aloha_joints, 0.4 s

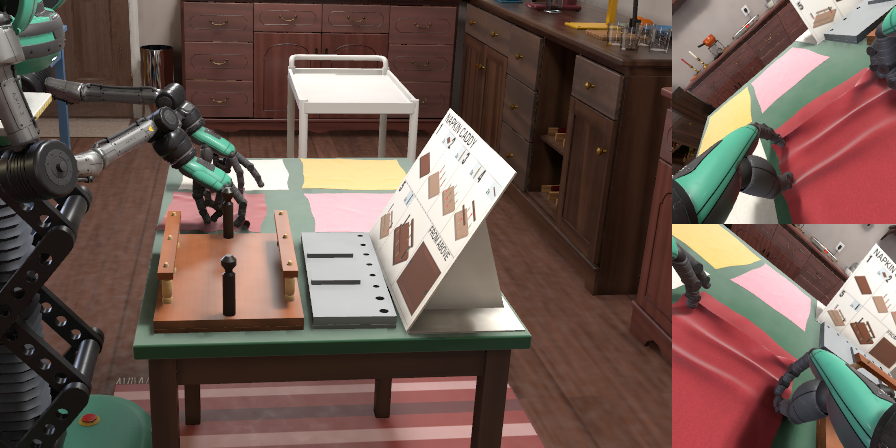R joints 16 10 -59 97 -14 -79 66, 362 52 782, -2 4 -100, 100 -7 -2, 20, tips 14 36 124, 21 48 122, 4 95 126, -10 38 59, -21 37 55. L joints -16 30 -6 114 19 -54 16, 373 254 782, -1 -4 -100, -100 7 0, 66, tips 12 -37 124, 21 -95 125, 4 -140 114, -10 -38 58, -21 -37 55. Torso joints 324. Base. Camera 385 -1682 1406, 12 93 -34, 99 -12 3
[-0.272, 0.529, -0.107, 1.984, 0.340, -0.949, 0.276, 0.68, 0.012, -0.037, 0.124, 0.021, -0.095, 0.125, 0.004, -0.140, 0.114, -0.010, -0.038, 0.058, -0.021, -0.037, 0.055, 0.285, 0.167, -1.037, 1.695, -0.249, -1.376, 1.158, 0.21, 0.014, 0.036, 0.124, 0.021, 0.048, 0.122, 0.004, 0.095, 0.126, -0.010, 0.038, 0.059, -0.021, 0.037, 0.055, 0.324, 0.000, 0.000, 0.000]

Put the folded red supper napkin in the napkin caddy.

[-0.270, 0.530, -0.107, 1.987, 0.341, -0.954, 0.277, 0.62, 0.013, -0.037, 0.124, 0.021, -0.083, 0.126, 0.004, -0.140, 0.114, -0.010, -0.038, 0.059, -0.020, -0.037, 0.055, 0.285, 0.168, -1.036, 1.699, -0.248, -1.379, 1.157, 0.20, 0.013, 0.037, 0.124, 0.020, 0.047, 0.122, 0.004, 0.095, 0.126, -0.010, 0.038, 0.059, -0.021, 0.037, 0.055, 0.324, 0.000, 0.000, 0.000]
